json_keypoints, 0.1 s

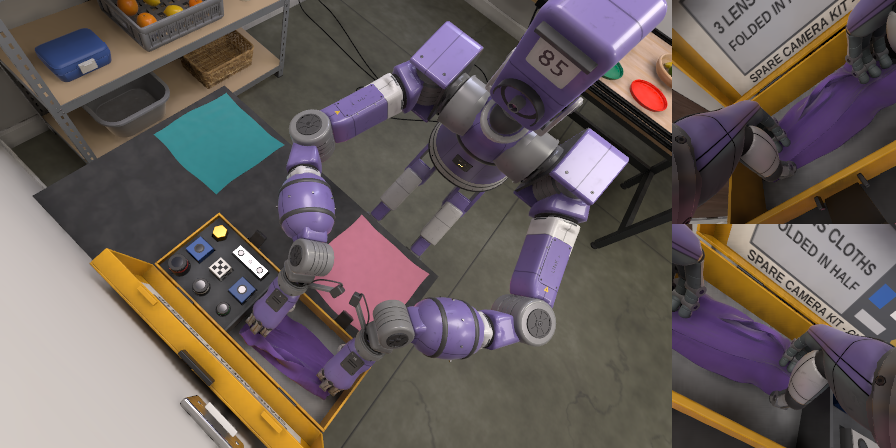R 673 -86 825, -4 0 -100, 100 0 -4, 40, tips 15 20 125, 21 76 126, 4 74 126, -13 74 122. L 661 82 825, -3 0 -100, -100 0 3, 24, tips 15 -29 125, 21 -68 126, 5 -66 125, -12 -66 122. Base. Camera 801 -24 1663, -44 -13 -89, -64 74 21
{"right": {"points": [678.0, -86.1, 945.1, 643.4, -86.3, 826.4, 703.0, -86.2, 824.0], "thumb": [14.8, 20.2, 124.6], "index": [21.3, 75.9, 125.7], "middle": [4.2, 73.9, 125.5], "ring": [-12.9, 74.1, 121.7]}, "left": {"points": [664.4, 82.2, 945.1, 639.1, 82.2, 825.8, 682.7, 82.2, 824.5], "thumb": [15.0, -28.5, 124.5], "index": [21.0, -68.1, 126.4], "middle": [4.5, -66.2, 125.4], "ring": [-12.5, -66.1, 121.9]}, "base": [0.0, 0.0, 0.000]}

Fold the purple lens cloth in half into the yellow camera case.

{"right": {"points": [672.7, -85.8, 942.2, 644.0, -86.2, 822.3, 700.8, -86.2, 822.1], "thumb": [14.8, 20.3, 124.6], "index": [21.3, 72.8, 126.0], "middle": [3.4, 72.8, 125.6]}, "left": {"points": [657.2, 83.3, 941.1, 638.1, 83.0, 820.7, 681.2, 83.0, 821.6], "thumb": [15.1, -28.6, 124.6], "index": [21.0, -67.1, 126.4], "middle": [4.6, -66.1, 125.4]}, "base": [-0.1, -0.2, 0.000]}
